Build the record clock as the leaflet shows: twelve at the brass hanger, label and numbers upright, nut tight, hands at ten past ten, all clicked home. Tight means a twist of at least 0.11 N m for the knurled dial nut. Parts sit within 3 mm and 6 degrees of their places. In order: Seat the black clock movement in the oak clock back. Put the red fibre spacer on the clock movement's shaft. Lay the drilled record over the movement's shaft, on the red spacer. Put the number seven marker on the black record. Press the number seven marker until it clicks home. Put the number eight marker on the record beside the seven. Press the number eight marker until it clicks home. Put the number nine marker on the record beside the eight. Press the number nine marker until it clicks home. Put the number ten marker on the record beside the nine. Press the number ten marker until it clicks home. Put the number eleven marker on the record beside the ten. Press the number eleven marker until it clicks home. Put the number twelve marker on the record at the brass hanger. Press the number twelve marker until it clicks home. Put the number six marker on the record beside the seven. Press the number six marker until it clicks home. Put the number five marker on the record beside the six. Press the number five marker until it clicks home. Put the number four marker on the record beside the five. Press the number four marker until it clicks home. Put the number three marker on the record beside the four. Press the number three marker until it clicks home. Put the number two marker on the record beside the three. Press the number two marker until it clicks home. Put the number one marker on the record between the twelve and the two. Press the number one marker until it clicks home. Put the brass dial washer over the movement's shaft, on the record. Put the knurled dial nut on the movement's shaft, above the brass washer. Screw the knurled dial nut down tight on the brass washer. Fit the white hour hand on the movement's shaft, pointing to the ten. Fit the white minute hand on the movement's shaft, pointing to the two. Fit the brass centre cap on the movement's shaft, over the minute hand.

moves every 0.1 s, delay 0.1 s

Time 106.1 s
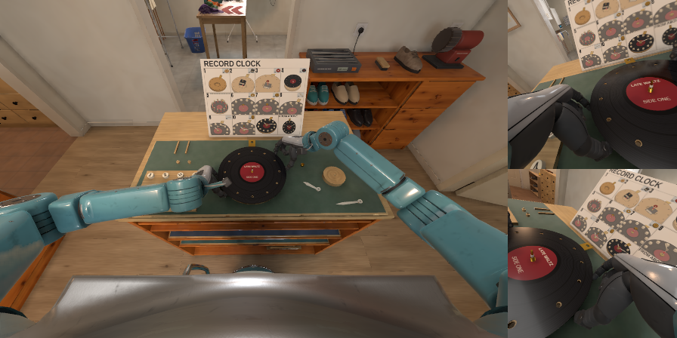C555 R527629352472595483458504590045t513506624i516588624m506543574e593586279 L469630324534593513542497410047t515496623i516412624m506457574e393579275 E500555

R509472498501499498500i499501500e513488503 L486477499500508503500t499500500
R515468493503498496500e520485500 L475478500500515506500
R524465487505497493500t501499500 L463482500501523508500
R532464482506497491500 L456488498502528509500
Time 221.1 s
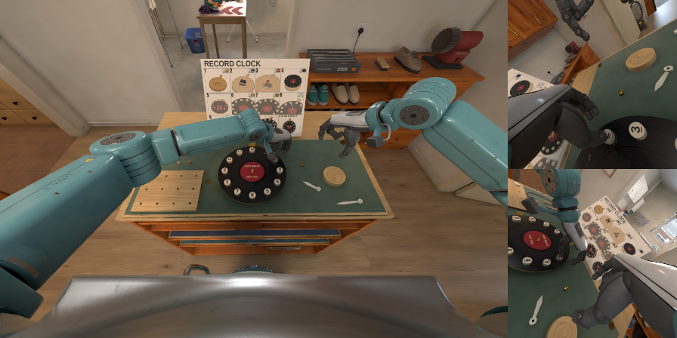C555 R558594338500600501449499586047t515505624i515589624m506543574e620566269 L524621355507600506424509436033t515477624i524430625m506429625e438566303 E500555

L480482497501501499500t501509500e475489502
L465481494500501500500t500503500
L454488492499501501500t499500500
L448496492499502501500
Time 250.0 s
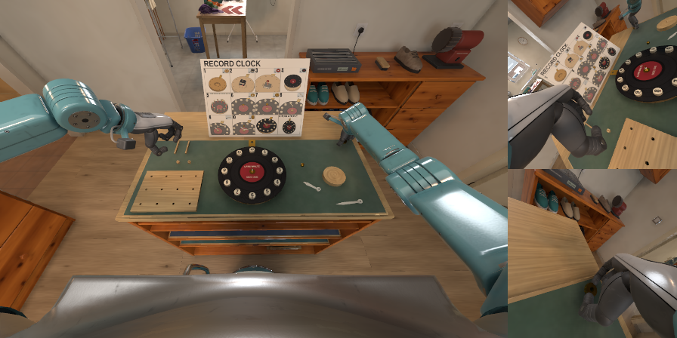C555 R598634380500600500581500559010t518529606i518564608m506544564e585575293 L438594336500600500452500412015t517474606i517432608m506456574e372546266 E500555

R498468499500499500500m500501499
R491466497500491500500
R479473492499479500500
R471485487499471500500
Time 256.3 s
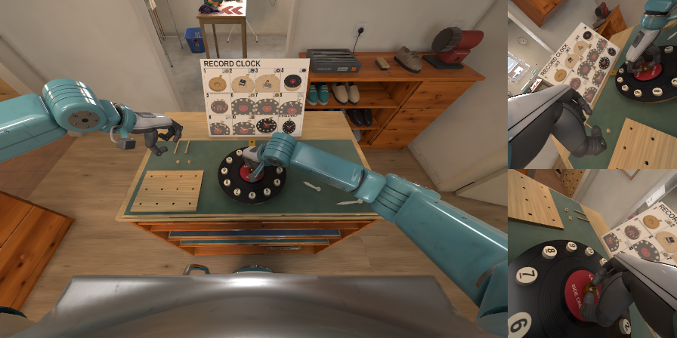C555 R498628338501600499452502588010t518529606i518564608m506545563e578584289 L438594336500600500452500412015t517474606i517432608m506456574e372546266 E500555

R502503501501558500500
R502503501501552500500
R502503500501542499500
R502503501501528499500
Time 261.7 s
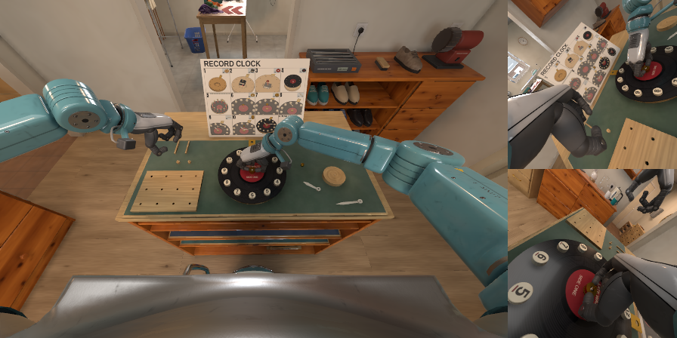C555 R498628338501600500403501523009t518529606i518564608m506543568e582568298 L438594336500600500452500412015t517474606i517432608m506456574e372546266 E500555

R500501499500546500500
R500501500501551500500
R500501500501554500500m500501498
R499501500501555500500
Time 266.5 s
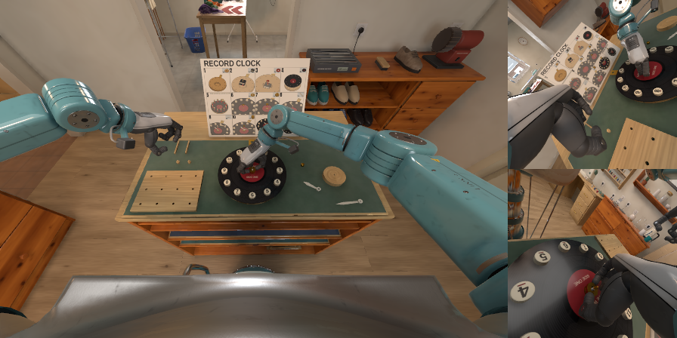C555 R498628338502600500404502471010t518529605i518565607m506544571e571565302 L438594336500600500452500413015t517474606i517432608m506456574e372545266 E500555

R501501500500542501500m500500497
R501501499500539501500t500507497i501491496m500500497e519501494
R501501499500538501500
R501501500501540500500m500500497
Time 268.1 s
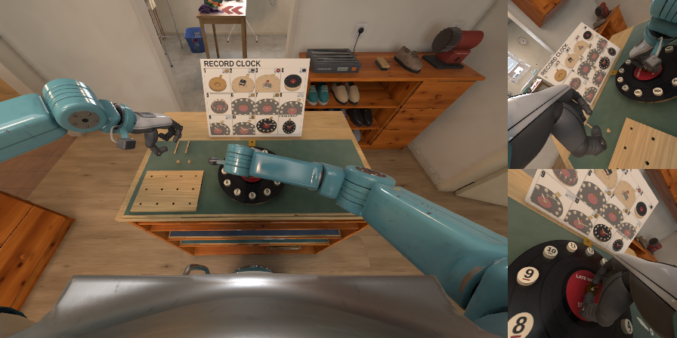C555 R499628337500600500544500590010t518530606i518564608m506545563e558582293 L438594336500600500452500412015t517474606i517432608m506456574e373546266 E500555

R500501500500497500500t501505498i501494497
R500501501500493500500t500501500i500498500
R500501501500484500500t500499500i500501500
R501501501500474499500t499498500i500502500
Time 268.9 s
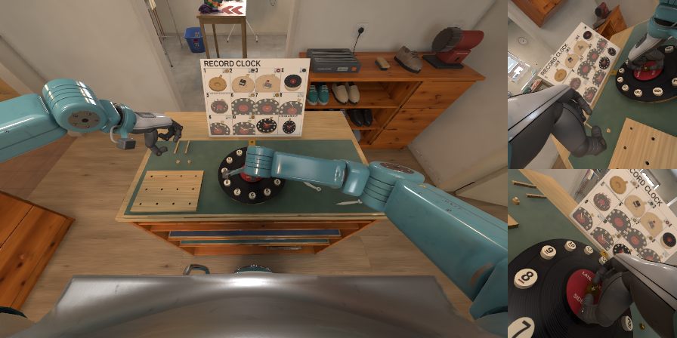C555 R499629338501600500488500599015t517526606i518567608m506545563e573578295 L438594336500600500452500412015t517474606i517432608m506456574e372545266 E500555

R499499500499447501500m500499507e526473507
R499499500499452501500m500498507e515467512
R500499501499456501500m500500506
R500498502500460501500m500500505
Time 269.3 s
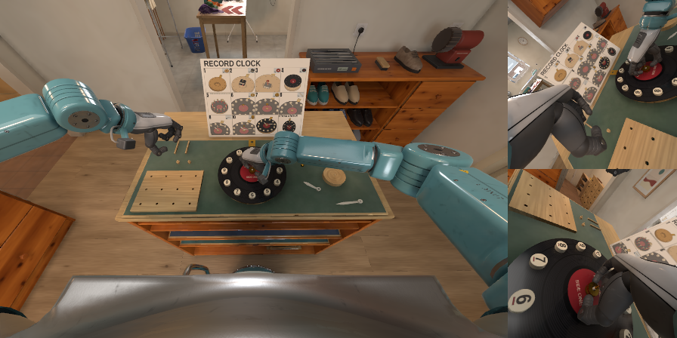C555 R498629337502600500422501563015t517525606i518569608m506543569e584566298 L438594336500600500452500412015t517474606i517432608m506456574e372545266 E500555

R500498502500462501500
R499499501500462501500
R498499501499459501500
R498500500499456500500
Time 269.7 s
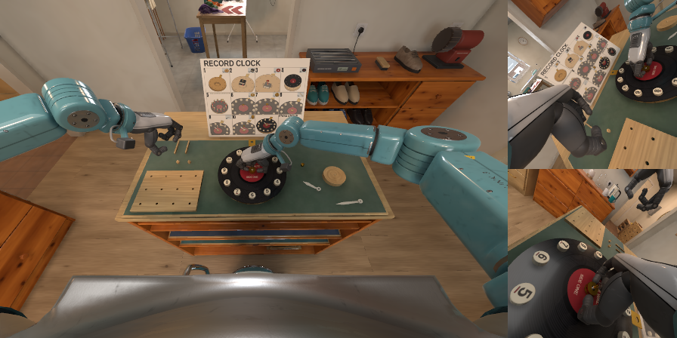C555 R499628338501600501401501511015t517525606i518569608m506543574e581561301 L438593336500600500452500412015t517474606i517432608m506456574e372545266 E500555

R499500500500453500500
R499500499500450500500
R499499499500453500500
R499499500500462500500
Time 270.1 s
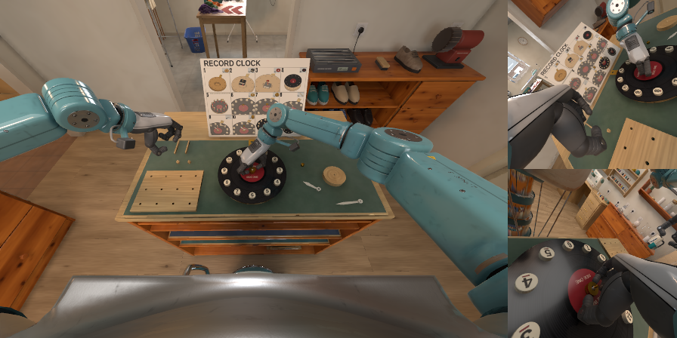C555 R498628338500600500416500446015t517525606i518569608m506543574e563564303 L438593336500600500452500412015t517474606i517432608m506456574e372545266 E500555

R500500500501475499500
R500500499501488499500
R501500500
hold
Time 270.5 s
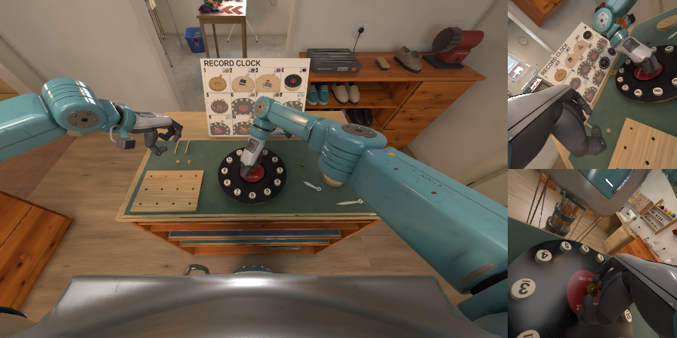C555 R498628337499600500442499418015t517525606i518569608m506543574e544561302 L438593336500600500452500412015t517474606i517432608m506456574e373545266 E500555

hold
hold
R500500501500502500500t500503500i500497500
R500500501500504500500t500505500i500495500
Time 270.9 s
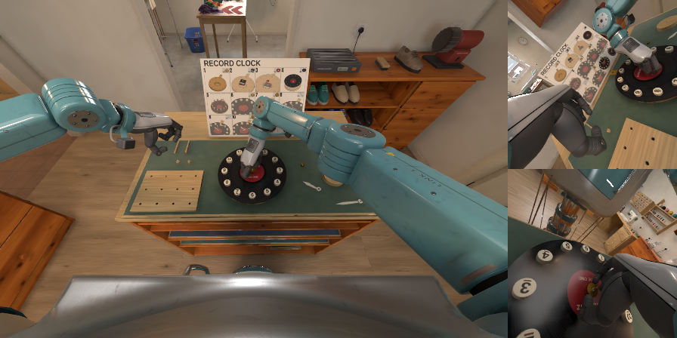C555 R498628337500600500442500418015t517525606i518569608m506543574e544561302 L438593336500600500452500412015t517474606i517432608m506456574e372545266 E500555

R500500501500507500500i500495500
R500500501500512500500i500499500
R501500501500521500500t500500499i500497498
R501501500500530500500t500503498i501494497m500500497e548505501
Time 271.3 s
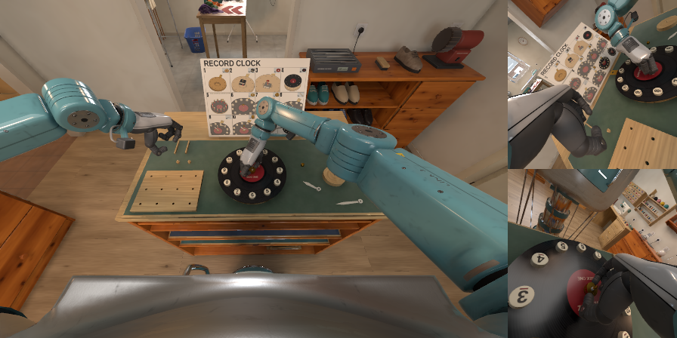C555 R498628338500600500431500427010t517529607i517566608m506543574e549562303 L438593336500600500452500412015t517474606i517432608m506456574e373545266 E500555

R501501500500541500500t501506497i502491496
R502500501500549500500m500500497
R502500501500549501500t501508497i501491496m500500497
R502500500500544501500m500500497
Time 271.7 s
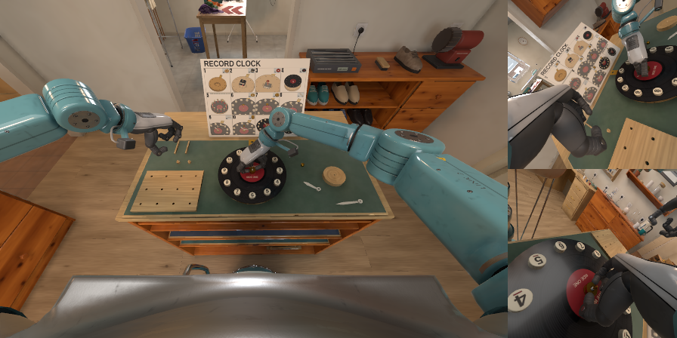C555 R498628338502600500402502480009t517529606i518564608m506543570e571564302 L438594336500600500452500412015t517474606i517432608m506456574e372546266 E500555

R501500500500540501500m500500497
R501500500500538501500m500500497
R501501499500537501500
R500501499500538501500m500500497
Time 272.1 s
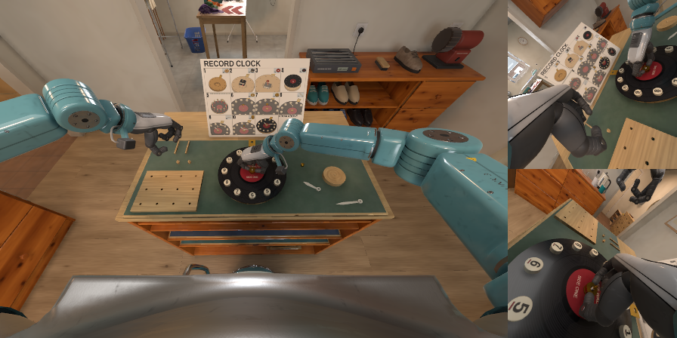C555 R498628338501600500407501537009t517530606i518564608m507543566e583562300 L438594336500600500452500412015t517474606i517432608m506456574e372546266 E500555

R500501499500542500500
R500501500500547500500
R500501500501551500500t501507497m500501499
R500500500501554500500
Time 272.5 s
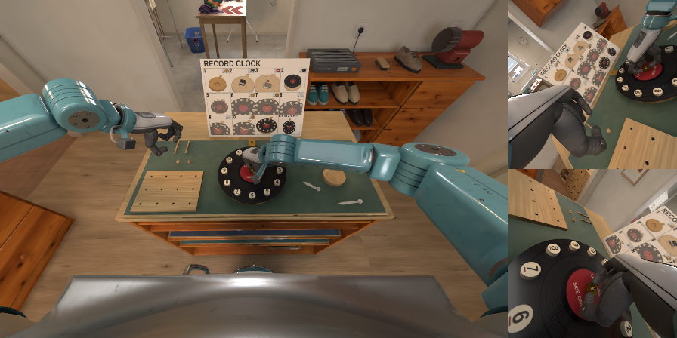C555 R499628338500600499446501584009t517530606i518564608m507543564e583568298 L438594336500600500452500412015t517474606i517432608m506456574e372546266 E500555

R500500501501556500500
R500501500500555500500e453518497
R500501500500546499500
R500501500500534499500
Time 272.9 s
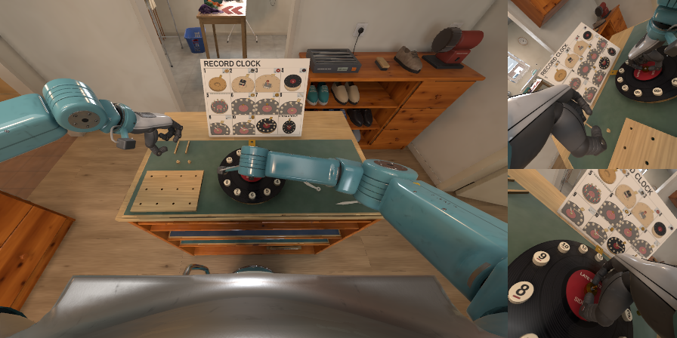C555 R499628338499600500521500598010t517529606i518564608m507544563e568578296 L438594336500600500452500412015t517474606i517432608m506456574e373546266 E500555

R500500501500519499500
R501500501500508499500
hold
hold
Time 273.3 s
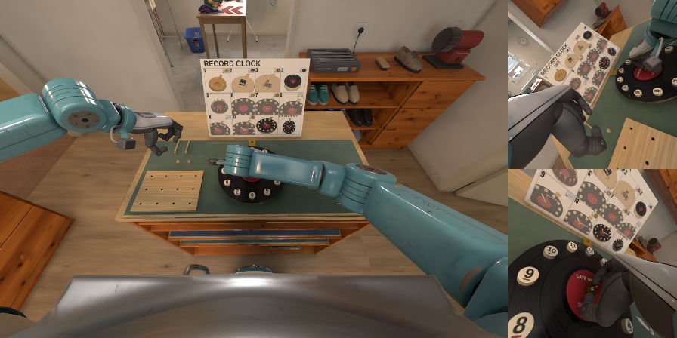C555 R498628337499600501544500590010t517529606i518564608m507544563e558581294 L438594336500600500452500412015t517474606i517432608m506456574e372546266 E500555

R500500500500500500500
hold
hold
hold
R500500501499497499500i502492497m500501499
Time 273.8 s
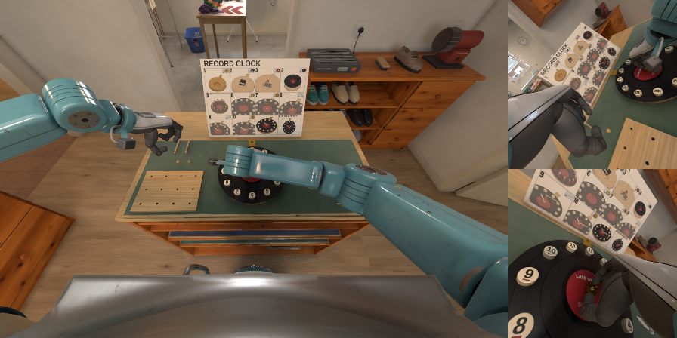C555 R498628337499600501544500590010t517529606i518564608m507544563e558581294 L438594336500600500452500412015t517474606i517432608m506456574e372546266 E500555

R501501502499492499500t500503499i500496499
R501501502500484500500t500499500i500501500m500499500
R501501502500474500500m500499501
R501501501500460499500t500498500i500502500e537488504
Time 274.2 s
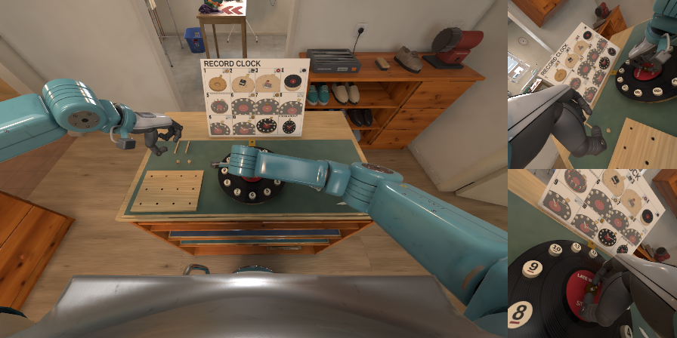C555 R499628338500600500529500596011t518528607i517565608m507544563e562580295 L438594336500600500452500412015t517474606i517432608m506456574e373545266 E500555

R501501501500449499500t499498500i500502500
R501501500499444500500t499497500i500503499
R500501500499443500500i500502500e537475504
R500500500499447501500i499502500
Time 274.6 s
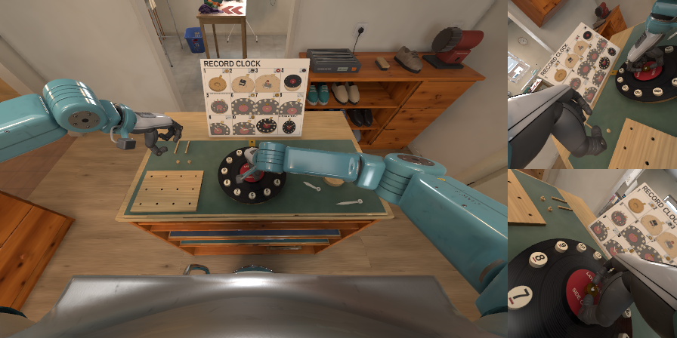C555 R498629338501600500458500591015t517525607i518567608m507544563e577574296 L438594336500600500452500412015t517474606i517432608m506456574e372546266 E500555

R500500500499453501500m500499505e514468510
R500499500499458501500t500501500m500500506
R500499501500461501500m500500506
R500499501500463501500m500500506
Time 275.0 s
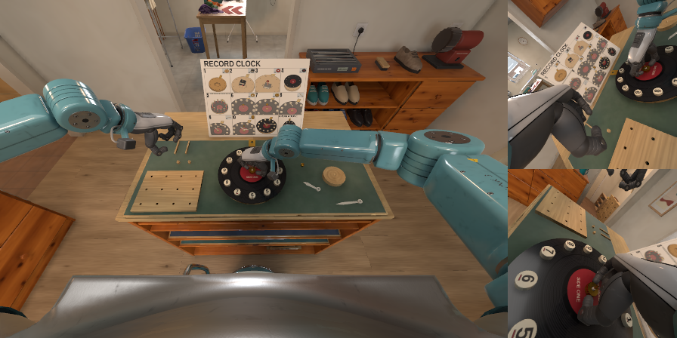C555 R499629338501600500411501545016t517525607i517569608m506544569e584562300 L438594336500600500452500412015t517474606i517432608m506456574e372546266 E500555

R499499502500464500500
R499499501500461500500
R499500500499457500500m500500501e469516502
R499501499499454500500
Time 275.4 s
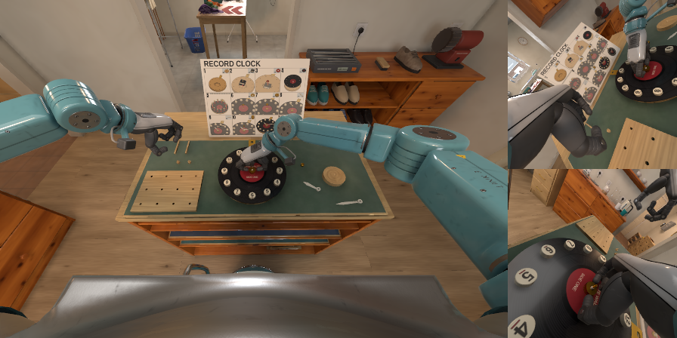C555 R498629338501600501400501491015t517526607i517569608m506543573e578561302 L438594336500600500452500412015t517474606i517432608m506456574e372546266 E500555

R499501499500452500500
R499500499500453500500
R499500499500460499500
R499499499500470499500
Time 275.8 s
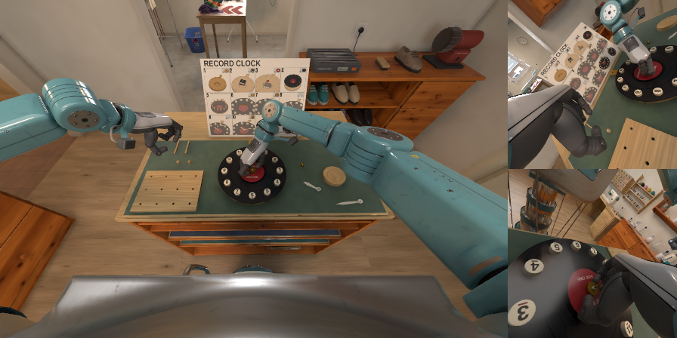C555 R498629338499600500427499431015t517526607i517569608m506543574e558564303 L438593336500600500452500412015t517474606i517432608m506456574e372545266 E500555

R500499499501484499500
hold
hold
R501500501500500499500
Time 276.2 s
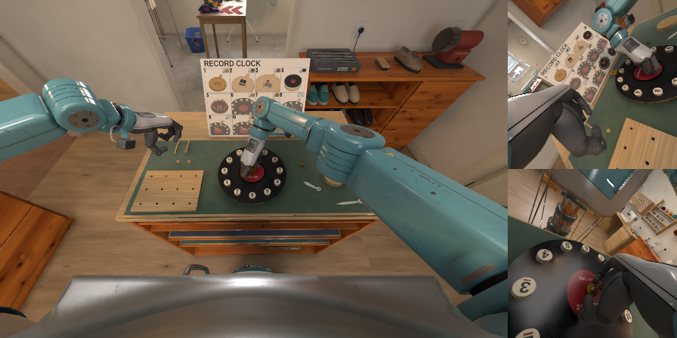C555 R498628338499600500443500418015t517526607i517569608m506543574e544561302 L438593336500600500452500413015t517474606i517432608m506456574e372545266 E500555

hold
hold
R500500500500502500500t501504500i501496500
R500500500500504500500t501505500i501495500
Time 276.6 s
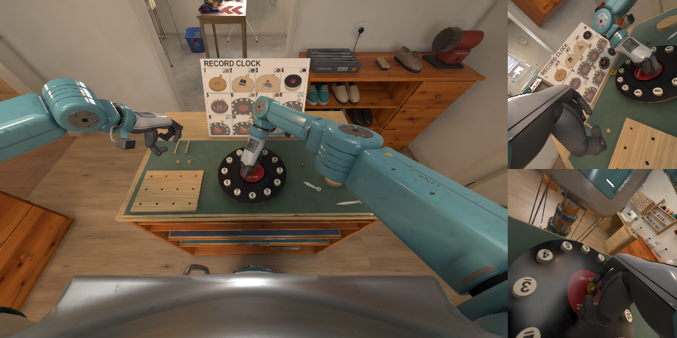C555 R498628338500600500442500418015t517526607i517569608m506543574e543561302 L438594336500600500452500412015t517474606i517432608m506456574e372545266 E500555

R500500500500508500500i501495500
R500501500500512500500t500498500i500499500
R500501501500520500500t500501498i500497498m500500499e535505502
R501501501500530500500t500505497i501494496m500500497
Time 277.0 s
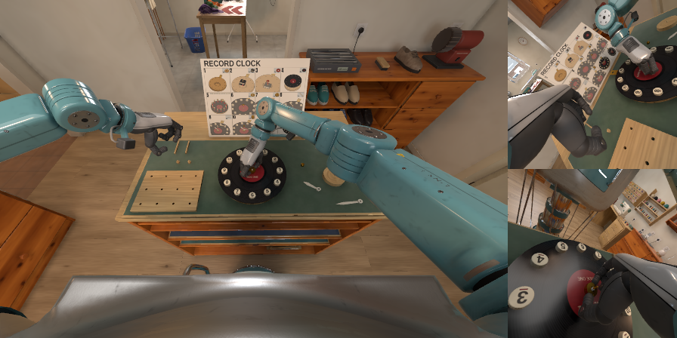C555 R498628338500600500431501427011t518528607i518565608m506543574e550562303 L438594336500600500452500412015t517474606i517432608m506456574e372545266 E500555

R502500501500542500500t500508497i501492496
R502500500500550501500m500500497e560503493
R502500500500548501500t501508498i501492497m500500497
R501500500500543501500m500500497
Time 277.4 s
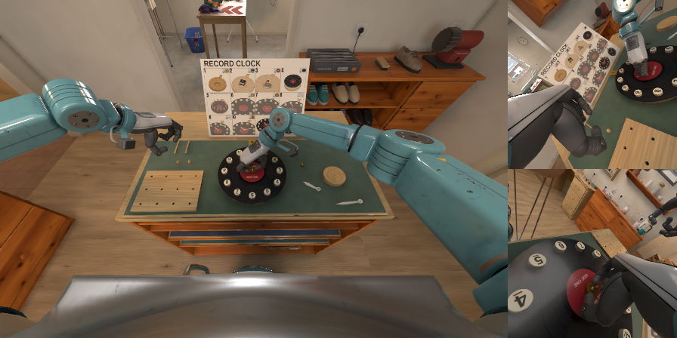C555 R498629338501600501402501480009t517530606i518565607m507543570e571565302 L438594336500600500452500413015t517474606i517432608m506456574e372546266 E500555

R501501500500540501500m500500497
R501501500500538501500m500500497e519498495
R500501499500537501500
R500501499500538501500t501507497m500500497
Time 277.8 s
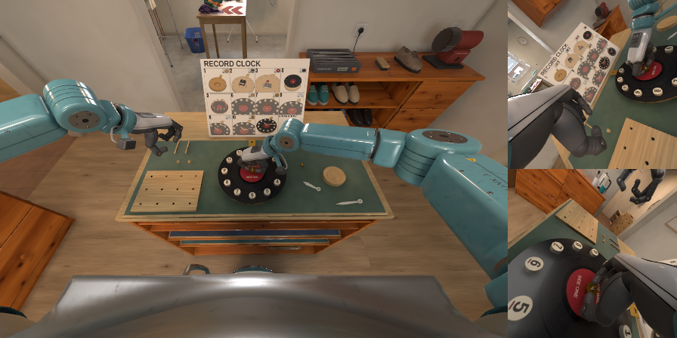C555 R498629338501600500407501537009t517530606i518564608m507543566e583562300 L438594336500600500452500412015t517474606i517432608m506456574e372546266 E500555

R500501499500542501500
R500501500500547500500
R500501500500551500500m500501499
R500501500501554500500e468524496
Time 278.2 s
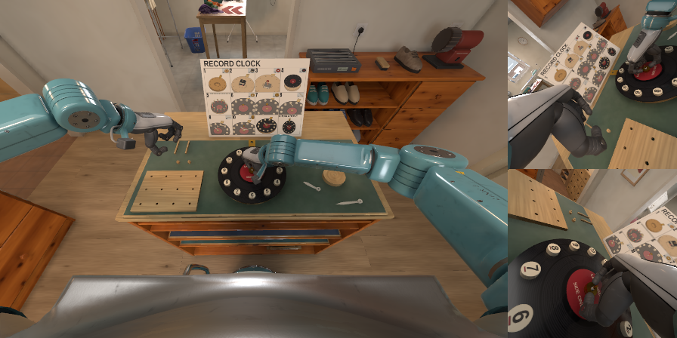C555 R498628338500600500446500584009t517530606i518564608m507544564e583569297 L438594336500600500452500412015t517474606i517432608m506456574e372546266 E500555

R500501501501556500500
R500501501500555500500
R500501500500546499500
R500501500500534499500e465506498
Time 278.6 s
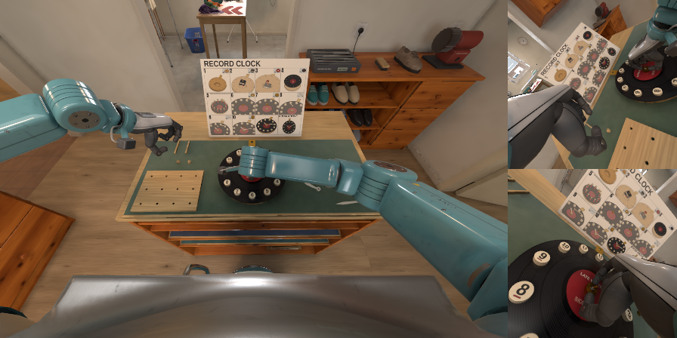C555 R498628338499600500521500598010t517529606i518564608m507544563e568579295 L438594336500600500452500412015t517474606i517432608m506456574e372546266 E500555

R500501501500520499500
hold
hold
R500500500500500500500
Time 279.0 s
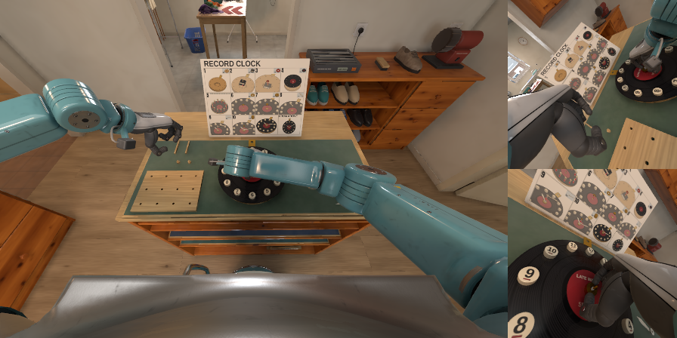C555 R498628337499600501544500590010t517529606i518564608m507544563e558581294 L438594336500600500452500412015t517474606i517432608m506456574e372546266 E500555

hold
hold
hold
R500501501499497499500t502507497
R501501502499493499500t501503499i501496499
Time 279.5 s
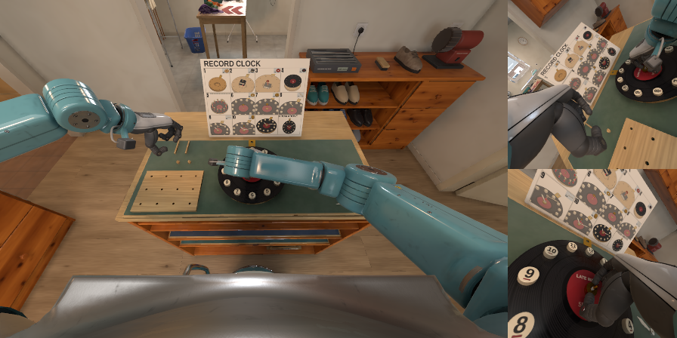C555 R498628337499600501544499590010t517529606i518564608m507544563e559581294 L438594336500600500452500412015t517474606i517432608m506456574e372546266 E500555

R501501502500484499500t499500500i500501500
R500501502500474499500t499499500
R501501502500461500500t499498500i499502500e536488504
R501501501499449500500t500497501i500502500
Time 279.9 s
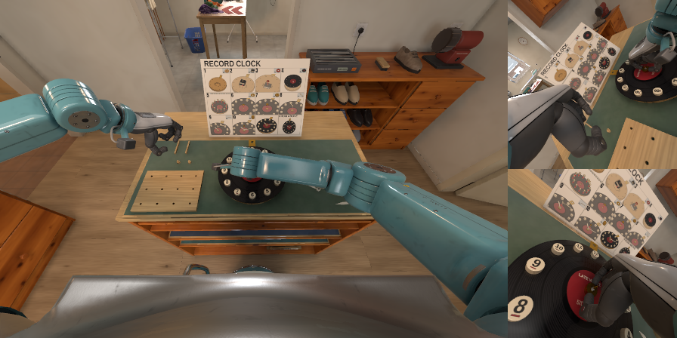C555 R498628338500600501523499597011t517529607i518565608m507544563e564580295 L438594336500600500452500412015t517474606i517432608m506456574e373546266 E500555

R501501500499443500500t500497500i500503500
R501501500499443500500t499498500e537475505
R500500500500448500500t500499499m500499504
R500499500500453501500m500499507e513468511
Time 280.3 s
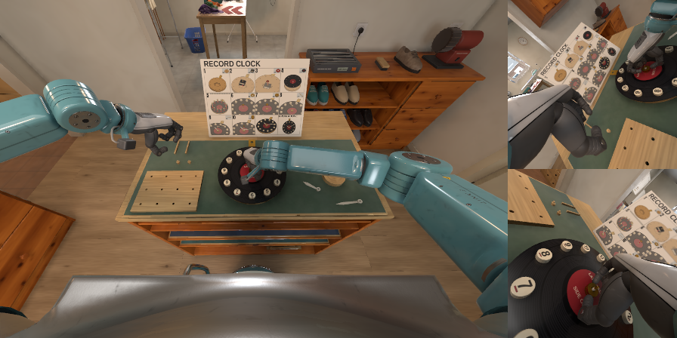C555 R498629338501600500448500586016t517525607i517568608m507544563e581571297 L438594336500600500452500412015t517474606i517432608m506456574e372546266 E500555

R500499500499457501500m500499507
R501499502499461501500m500500506
R500500502499464500500m500500504
R499499502500464500500
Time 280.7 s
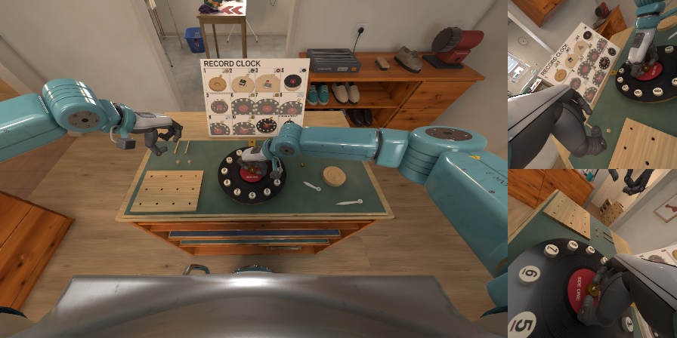C555 R498629338501600500408501538016t517525606i517568608m507543571e583560301 L438594336500600500452500412015t517474606i517432608m506456574e372545266 E500555

R499499501500460500500m500500502
R499500500500457500500e469517501
R499500499500454501500
R499501499499452500500
